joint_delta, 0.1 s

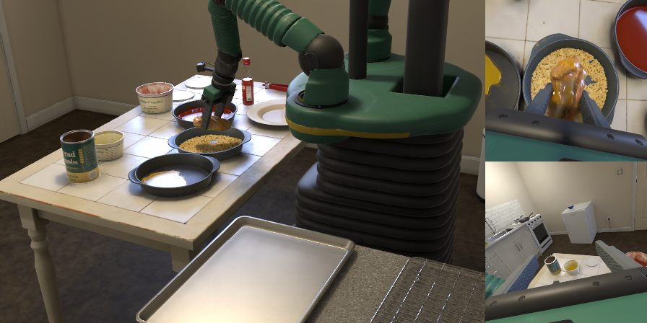R joints 11 -11 -17 142 99 54 54, 487 -193 512, 85 47 -24, 46 -88 -8, 110. L joints -8 58 33 99 96 -31 87, 536 -65 111, 36 -7 -93, -19 -98 0, 50. Torso joints 691. Camera -458 1611 876, 42 -80 -42, -89 -45 -5

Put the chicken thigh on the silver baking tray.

R500499500501500499500500 L512485498520498505510496
